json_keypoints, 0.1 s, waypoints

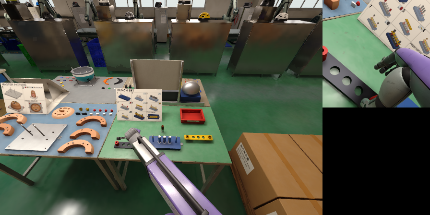R 563 493 82, -2 5 -100, 96 27 0, 68, tips 15 6 122, 21 89 123, 4 89 123, -13 89 120, -28 90 104. Base. Camera 39 188 894, 74 13 -66, 17 -98 0
{"arm": {"points": [564.5, 486.1, 201.6, 520.4, 480.6, 81.8, 604.6, 504.7, 81.7], "thumb": [15.0, 6.4, 122.2], "index": [21.1, 88.7, 122.8], "middle": [3.8, 89.1, 122.8], "ring": [-12.9, 89.4, 119.9], "little": [-28.0, 90.0, 103.9]}, "base": [0.0, 0.0, 0.000]}

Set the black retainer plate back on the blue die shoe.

{"arm": {"points": [555.6, 521.7, 193.3, 511.0, 518.8, 73.6, 596.0, 540.8, 73.6], "thumb": [15.0, 6.1, 122.1], "index": [21.0, 89.0, 123.2], "middle": [3.9, 89.3, 122.8], "ring": [-12.8, 89.6, 119.9], "little": [-28.0, 90.2, 103.8]}, "base": [-0.5, -0.2, 0.000]}
